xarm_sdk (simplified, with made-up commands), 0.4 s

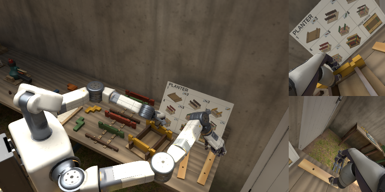R 747 -363 995, 0 0 -100, 41 -91 0, 54, tips 15 12 124, 24 81 125, 6 81 125, -10 40 66, -22 39 59. L 672 -23 932, 4 1 -100, -97 -23 -4, 8, tips 14 -34 124, 23 -58 126, 5 -57 125, -10 -43 56, -22 -42 51. Base. Camera -14 -735 1994, 47 60 -64, 80 -60 2
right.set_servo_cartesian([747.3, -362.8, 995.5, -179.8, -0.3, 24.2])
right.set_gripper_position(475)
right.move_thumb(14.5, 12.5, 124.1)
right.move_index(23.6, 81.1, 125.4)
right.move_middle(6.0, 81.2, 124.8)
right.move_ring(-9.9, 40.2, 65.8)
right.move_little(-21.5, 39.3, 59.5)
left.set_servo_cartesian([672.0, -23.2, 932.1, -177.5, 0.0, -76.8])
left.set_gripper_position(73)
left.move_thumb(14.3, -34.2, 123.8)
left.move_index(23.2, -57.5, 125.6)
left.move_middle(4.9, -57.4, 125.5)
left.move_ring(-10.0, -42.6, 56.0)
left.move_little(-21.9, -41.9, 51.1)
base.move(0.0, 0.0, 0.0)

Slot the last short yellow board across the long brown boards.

right.set_servo_cartesian([747.7, -362.9, 995.7, -179.8, -0.3, 24.2])
right.set_gripper_position(478)
right.move_thumb(14.7, 12.2, 124.1)
right.move_index(23.6, 81.3, 125.5)
right.move_middle(6.0, 81.3, 124.9)
right.move_little(-21.0, 39.7, 58.8)
left.set_servo_cartesian([672.0, -23.2, 923.1, -177.6, 0.0, -76.8])
left.set_gripper_position(0)
left.move_thumb(15.6, -54.8, 116.3)
left.move_index(21.6, -45.9, 121.0)
left.move_middle(4.9, -46.9, 120.6)
left.move_ring(-10.5, -42.1, 56.4)
left.move_little(-21.4, -41.4, 51.5)
